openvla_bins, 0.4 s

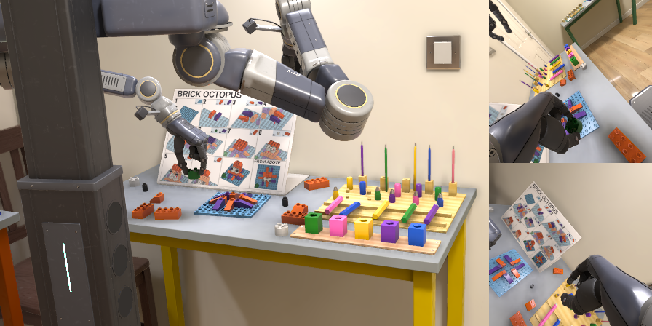R 118 -173 1629, 7 96 28, 11 -28 95, 9, tips 15 30 124, 15 64 126, 6 43 74, -10 40 66, -22 40 59. L -133 19 1750, 7 96 27, -93 -3 35, 15, tips 15 -27 124, 15 -68 125, 6 -45 62, -10 -42 56, -22 -42 51. Base. Camera 600, -7 -96 -27

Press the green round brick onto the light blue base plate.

128 128 128 128 128 128 22 128 128 128 128 128 128 128 128 128 128 128 128 128 128 128 133 132 123 133 183 143 0 128 128 128 128 128 128 128 128 128 128 128 128 128 128 128 128 128 128
